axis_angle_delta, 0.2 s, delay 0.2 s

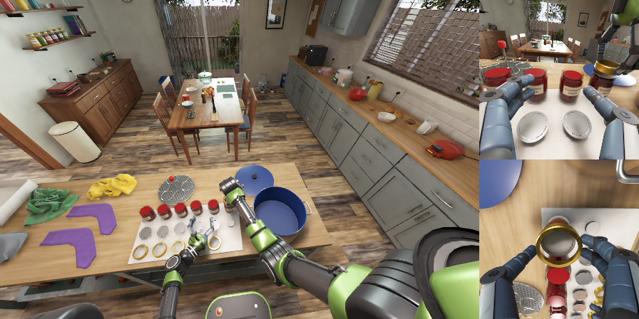R 609 -4 1005, 0 0 -100, -100 -10 0, 65, tips 0 -42 145, 12 40 147, -12 40 146. L 503 148 991, 98 -12 -13, -12 -99 0, 75, tips 0 47 146, 12 -46 147, -12 -46 147. Base. Camera 114 -8 1834, 70 -8 -71, -11 -99 0

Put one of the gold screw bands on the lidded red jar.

right position: 0.0 0.2 -0.2; rotation: 0.20 -0.98 -0.02 0.1; gripper: 5.0; thumb: 0.0 1.0 -0.1; index: 0.0 -0.9 -0.1; middle: 0.0 -0.8 -0.1
left position: 0.0 0.0 0.0; gripper: 7.6; thumb: 0.0 0.1 0.0; index: 0.0 0.0 0.0; middle: 0.0 0.0 0.0
base: 0.0 0.0 0.0
